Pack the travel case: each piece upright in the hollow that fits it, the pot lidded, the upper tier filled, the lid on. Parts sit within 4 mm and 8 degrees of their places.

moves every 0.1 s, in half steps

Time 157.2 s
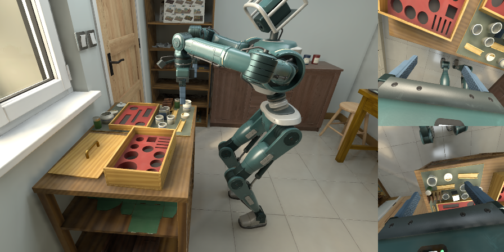C529 R510579542499600500501500400110e532537613 L497582452500600500498500600110e556538408

hold
B501501505
B505505519
B509509537
B513513552
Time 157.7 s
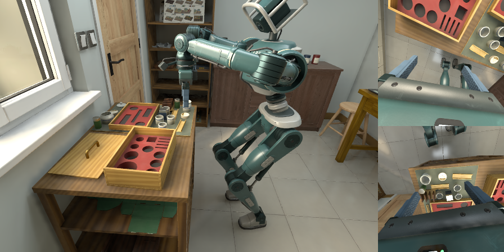C529 R506579531499600499509499400110e525537606 L500582441500600500490500600110e561538403

B515515561
B515516562
B513515557
B511512546
B507507531
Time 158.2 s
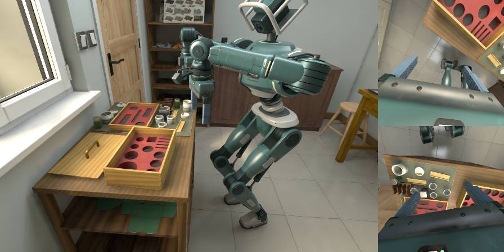C529 R501579500499600500529500404110e503537577 L513582411500600500470500595110e581538386

B503503514
B503502511
B507503524
B512506542
B516509555
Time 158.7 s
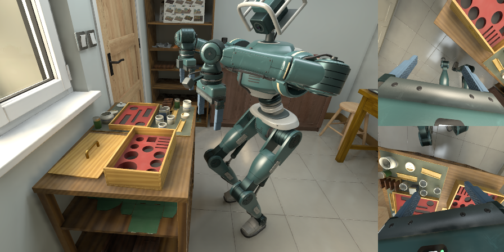C529 R500579487499600499539499408110e494537564 L521582399500600500460500592110e591538381

B519511562
B519510562
B516509556
B512507544
B508505529
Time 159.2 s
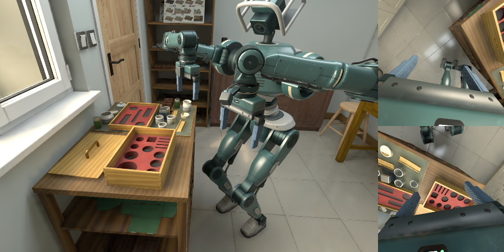C529 R501579458500600499557500418110e480537531 L540582376500600500442500582110e613538373

B504502513
B504500512
B508501526
B514503544
B519505557
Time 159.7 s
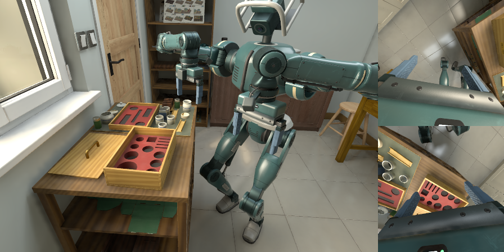C529 R503579444500600499565500424110e475537516 L551582368500600500434500575110e622538372

B521505563
B521505561
B518504552
B513503539
B506501522
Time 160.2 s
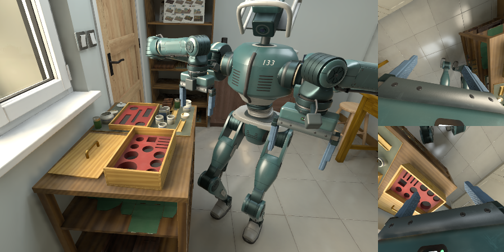C529 R510579420500600499579500438110e468537483 L571582354500600500421500561110e642538372

hold
hold
hold
hold
hold
hold
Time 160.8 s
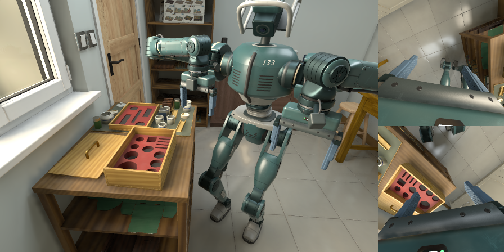C529 R510579420500600499579500439110e468537481 L572582354500600500420500561110e643538373

R485506512 L515504501498500501489
R467512527500502500492 L532510501495500504460
R445516543500504500500 L552516503488500508460
R430520554500506500480 L566518502481500513460
R421524560498510501500 L573520502477502519460
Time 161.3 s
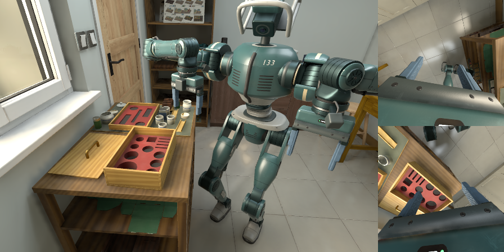C529 R499583429500600499577499436093e462540493 L582585354494599491420500561081e657542377

R418526563499514503483 L573522502477502519460
R416524564499518503500e482518593 L571520502478500516460
R416524564499522503482e489516595 L565518503481500513464
R416524564499524503500 L550514503488500508500
R418524563499524503482 L535510503495500504500
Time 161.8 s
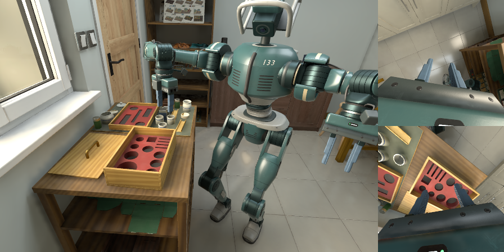C529 R476589446498600497564499423062e457547519 L600590355480594473421500561036e681554392

R416524562499524503500 L517504500
R416524562499524503482
R416524564499522504500
R416524564499522504485
R416524562499524503500
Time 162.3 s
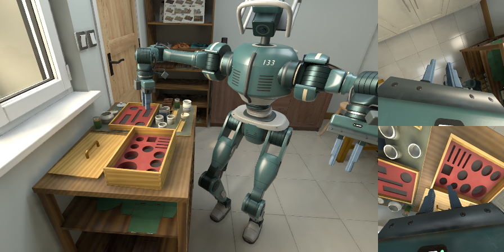C529 R453596464494600496546499411027e461552540 L603590355479594473421500561027e683555394

R416524562499524503496
R416524564499524504500
R416524564499524504500
R416524564499522504500
R416524564499522504500
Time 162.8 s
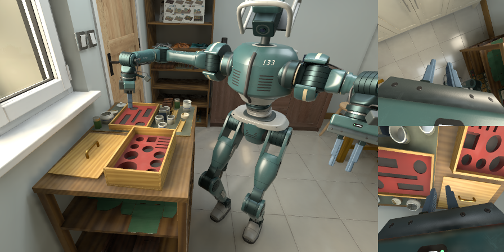C529 R429603482491600497525499403023e465555551 L603590355479594473421500561027e683555394

R416524562499524504500
R416526564499524504500
R416526564499522504500
R416526564501522504500
R416528562501520504500
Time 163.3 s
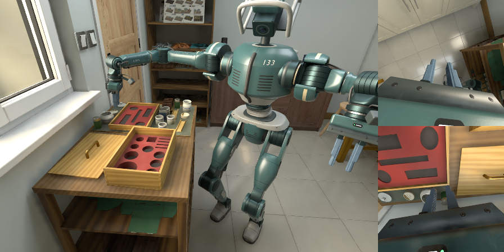C529 R406610500488599499503499400023e466557553 L603590355479594473421500561027e683555394

R417532559499516504500e489496481 Le500500500
R423534557499510503500
R431530550501506502500
R451532536501504502500
R471526519
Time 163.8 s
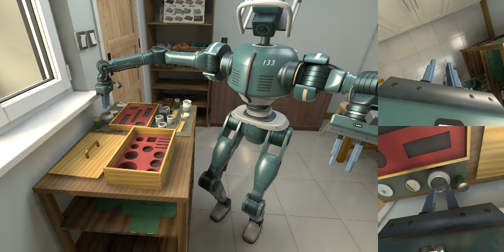C529 R387619514487599500493499400023e463557546 L602590355479594473421500561027e683555394

R487514507
R496504501
hold
hold
R499516498
R497532499501500502500
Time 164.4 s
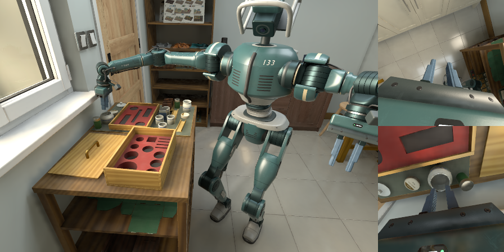C529 R386622515486599500493499400023e462558544 L603590355479594473421500561027e683555394

R498544501
R499546503
R501540502
R500530500500500500514
R499518498
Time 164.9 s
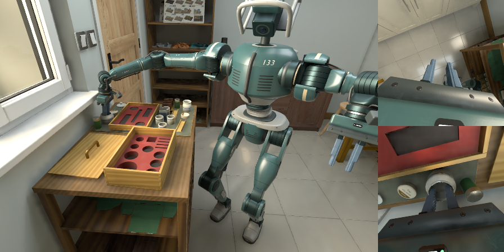C529 R385633516485599500493499400027e461561542 L602590355479594473421500561027e683555394

R500508500
R500506500
hold
hold
R500500500
R502482499
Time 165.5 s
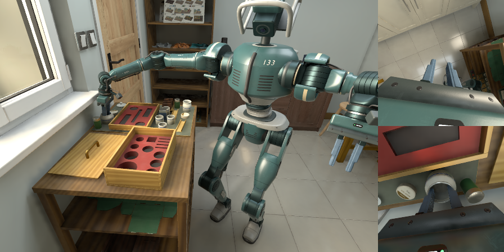C529 R385633516485599500493499400033e461561542 L603590355479594473421500561027e683555394

R504460499
R509444495
R519442487
R534454465
R545466442500502500500
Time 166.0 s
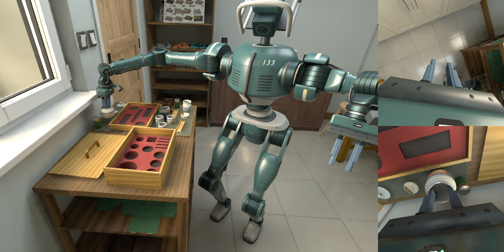C529 R390621512485599500493499400033e463558547 L602590355479594473421500561027e683555394

R548474421500506500500
R547478411500510500500
R547482405499512498500
R547484405499512498500
R547484405500514500500e484490455 Le500500500
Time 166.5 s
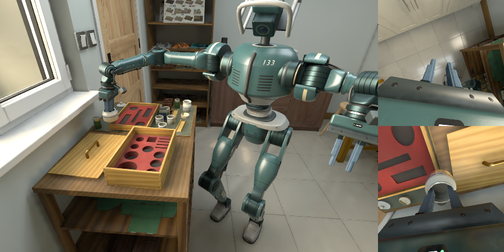C529 R403615487485599502484499401033e461557542 L602590355479594473421500561027e683555394

R547486405500514500500e484488448
R547488405500514500500e484494442
R549490404499514498500e486496437 L500502500
R547490405499514498500e489494432
R547490405500514500500e492494429
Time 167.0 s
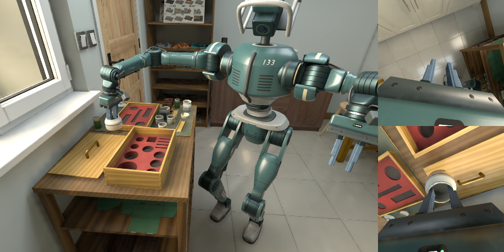C529 R416612461486599504471500404033e457555526 L602591355479594473421500561027e683555394

R548492407500514500500e495496427
R547492405500514500500e500496423
R547494405500514500500e505496418
R549494404498514501500e509494412
R547496405498514501500
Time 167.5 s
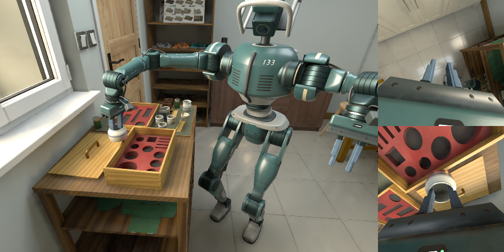C529 R429610435487599506458500409033e458553503 L602591355479594473421500561027e683555394

R546496403500514500500
R547500405500512500500
R546506407500508500500
R540510420498504501500
R531516438498502501500
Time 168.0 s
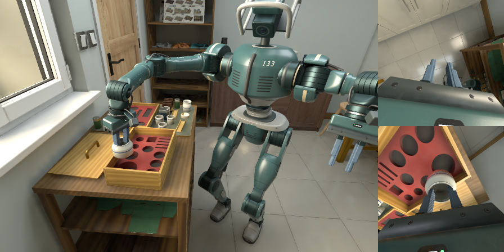C529 R441611409488599507449500414033e466554478 L602591355479594473421500561027e683556394

R517530464
R506544487
R501546497
R500536500
R500520500
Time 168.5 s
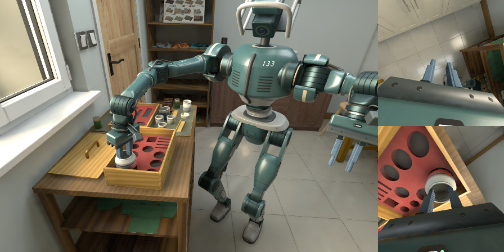C529 R443622405488599506449499414033e470560473 L602591355479594473421500561027e683556394

hold
hold
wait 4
R501498502
hold
hold
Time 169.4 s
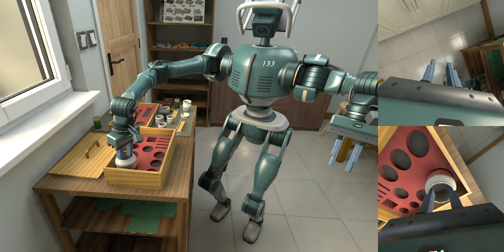C529 R443622405488599506449499414033e469560474 L602591355479594473421500561027e683556394

hold
R498500501
R498502501
R498506501
R500510500
R500510500
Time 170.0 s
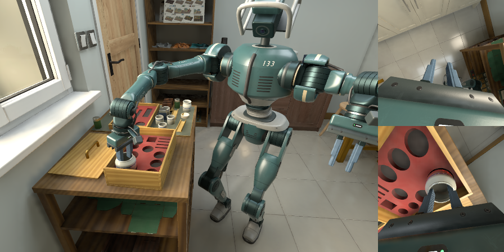C529 R443624405488599506449499414033e469561474 L602591355479594473421500561027e683556394

R500510500
R500510500
R500510500
R500508500
R500508500
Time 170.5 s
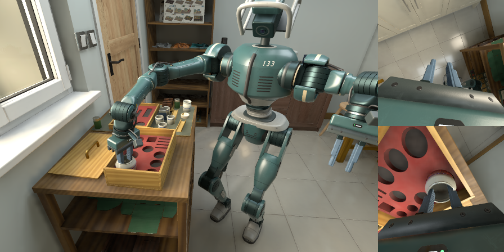C529 R443627405488599506449499414033e470562473 L602591355479594473421500561027e683556394

R500510500
R500510500
R500510500
R500510500
R500510500
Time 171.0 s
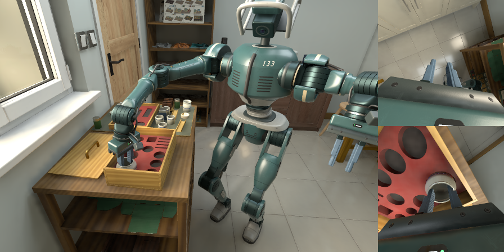C529 R443630405488599506449499414033e470564473 L602591355479594473421500561027e683556394

R500508500
R500508500
R500510500
R500510500
R502510499
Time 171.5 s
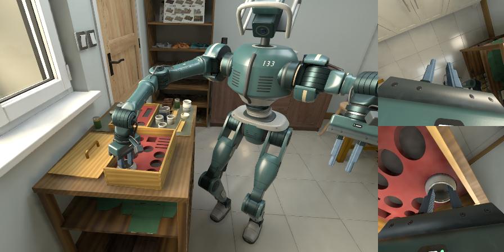C529 R443633405488599506449499414033e470565472 L602591355479594473421500561027e683556394

R502508499
hold
hold
R500502500500500500490
R500502500500500500490
R500502500500500500490
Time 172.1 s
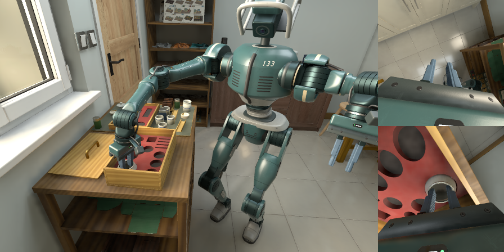C529 R443633405487599506449499414023e471566472 L602591355479594473421500561027e683556394

R500500500
R500488500
R500468500
R500450500
R499440503
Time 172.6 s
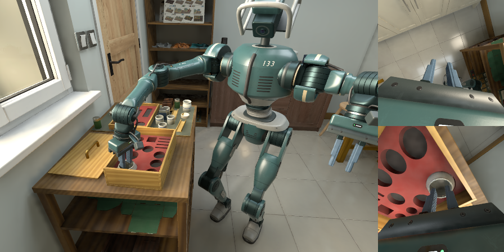C529 R443627405487599506449499414022e470563473 L602591355479594473421500561027e683556394

R503444516500502500505
R512460540501504497500
R520476567501510497512
R525482589499520496500
R529488600496528495508
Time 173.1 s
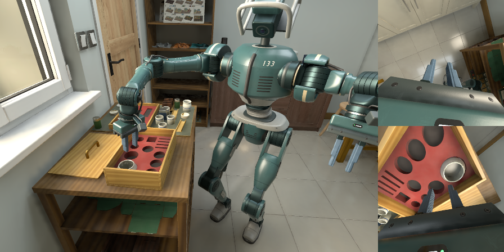C529 R447617418489599507442499419035e461557489 L602591355479594473421500561027e683556394

R530492604496534495500
R532496603498536494508
R532498601498538494500
R530502602496538495505
R530504604496538495500e504498607
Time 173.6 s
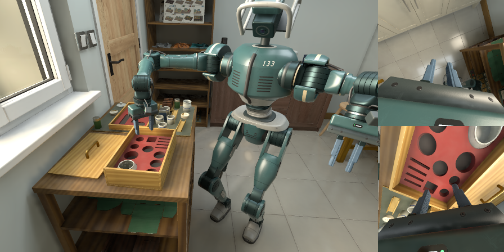C529 R455616446495600505418498442056e457557519 L602591355479594473421500561027e683556394

R530506604496536495500e512498606
R530508602496536495500e520502605
R530514602497538497500e531506606
R531516599497536497500
R530520597497532497500
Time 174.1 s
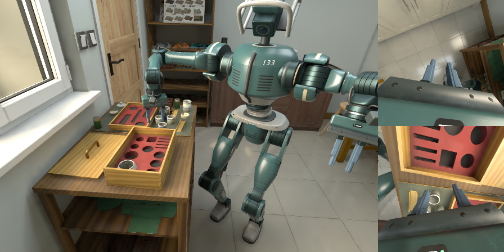C529 R464619474498600501404499473056e464557549 L602591355479594473421500561027e683555394

R526526592497524499500
R521530571497514499500
R513530544499506498500
R505524521
hold
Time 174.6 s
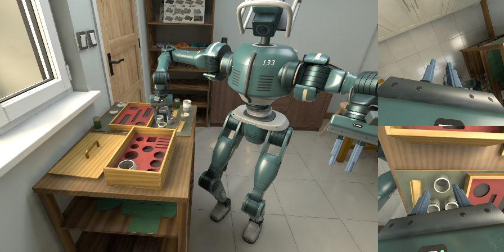C529 R468626491499600499401499486056e474557565 L602591355479594473421500561027e683555394

hold
hold
R497520499500502500500
R496538499
R496542501
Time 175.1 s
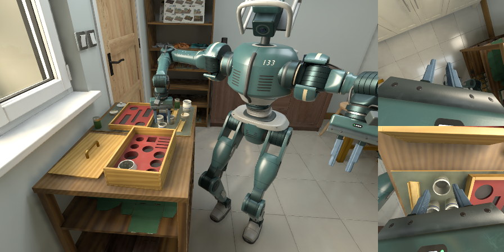C529 R468630491500600500401500486056e473557564 L602591355479594473421500561027e683555394

R500536500
R500520500
R500506500
hold
R500500500501500502480
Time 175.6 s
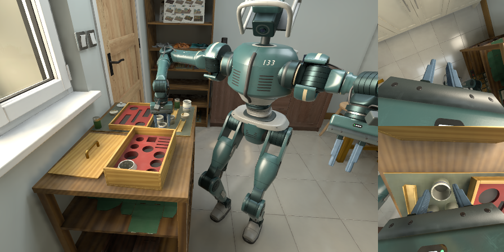C529 R468635491500600500401500486056e472558562 L602591355479594473421500561027e683555394

hold
hold
hold
R500496500
R500478500
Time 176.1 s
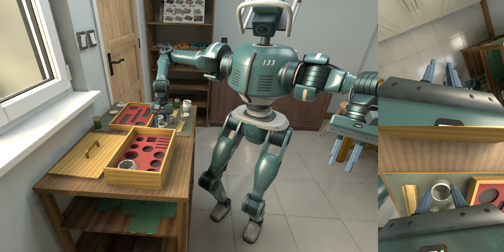C529 R468635491499600500401499486045e472558562 L602591355479594473421500561027e683555394

R499458498
R499438485500502500500
R499426468500506500500
R500428441500514500500
R499440420500522500500
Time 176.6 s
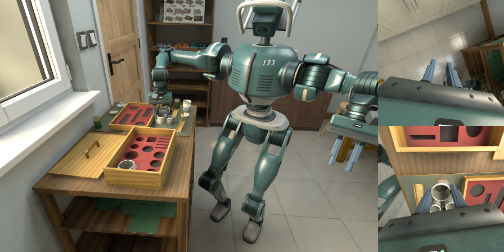C529 R468619484499600499400499492045e470557559 L603590355479594473421500561027e683555394

R500454404500526500500e450490405 Le502500499
R500466398500530500500
R499474394500532500500
R500482392500532500500
R500488392498532501500
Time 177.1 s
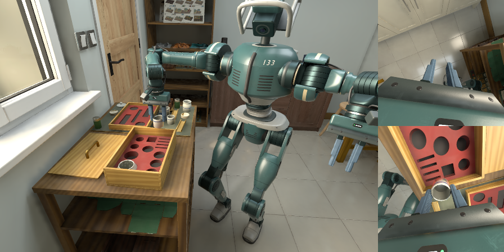C529 R468609455499600500402499520045e458555530 L602590355479594473421501561027e683555394

R500492392498532501500
R500496392498532501500
R499498390498532501500
R499502390498530501500e516492395
R500508392498530501500
